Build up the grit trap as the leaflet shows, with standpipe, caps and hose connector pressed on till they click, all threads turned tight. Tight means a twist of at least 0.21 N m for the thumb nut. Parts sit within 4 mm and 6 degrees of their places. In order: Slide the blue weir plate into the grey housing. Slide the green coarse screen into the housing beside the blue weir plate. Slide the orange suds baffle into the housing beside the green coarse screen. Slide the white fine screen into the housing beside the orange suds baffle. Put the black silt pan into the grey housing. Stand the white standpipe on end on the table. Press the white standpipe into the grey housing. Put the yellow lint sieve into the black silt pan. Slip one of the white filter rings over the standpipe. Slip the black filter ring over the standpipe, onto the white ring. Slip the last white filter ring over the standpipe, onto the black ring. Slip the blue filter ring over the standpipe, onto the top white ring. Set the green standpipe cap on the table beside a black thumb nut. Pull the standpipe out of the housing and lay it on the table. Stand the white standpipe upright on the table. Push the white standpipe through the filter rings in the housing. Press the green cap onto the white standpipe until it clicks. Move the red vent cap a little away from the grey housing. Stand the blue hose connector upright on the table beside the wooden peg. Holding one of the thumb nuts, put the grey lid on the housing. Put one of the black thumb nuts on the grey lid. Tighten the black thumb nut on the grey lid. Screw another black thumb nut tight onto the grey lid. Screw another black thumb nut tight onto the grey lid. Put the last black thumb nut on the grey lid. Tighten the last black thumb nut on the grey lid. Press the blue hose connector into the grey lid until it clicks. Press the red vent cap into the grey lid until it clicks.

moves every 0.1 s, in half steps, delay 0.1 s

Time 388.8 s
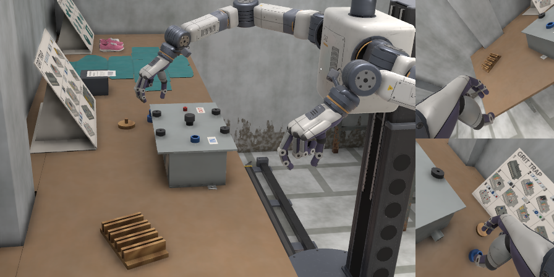C524 R453667710500600500417501445057t515511624i524582625m506583626r490540566l479539560e537603774 L555635527500600500598500518042t515482624i524424626m507425626r490460566l478460559e658608529

R494538524501486502500
R498520507
R501508502
hold
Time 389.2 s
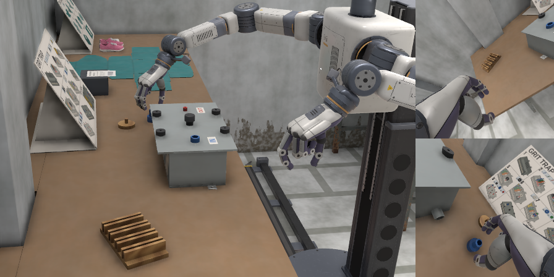C524 R452674715500600501422500437057t515511624i524582625m506583626r490540566l479539560e537606774 L555635527500600500598500518042t515482624i524424626m507425626r490460566l478460559e658608529

hold
hold
R500514500t500507500i500495500m500495500
R500528500
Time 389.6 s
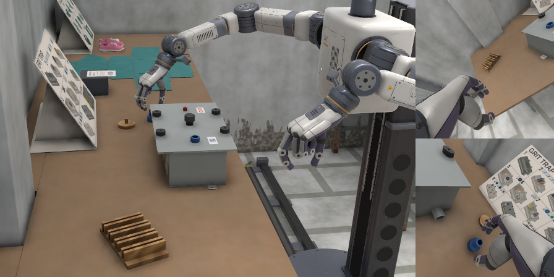C524 R452674715500600501422500437056t515511624i524582625m506582626r490540566l479539560e537606775 L555635527500600500598500518042t515482624i524424626m507425626r490460566l478460559e658608529

R500540500499498498500i500495500m500495500
R497542500t500504500i500495500m500495500
R499540498t500504500i500495500m500494500e496510493
R500534500i500495500m500494500
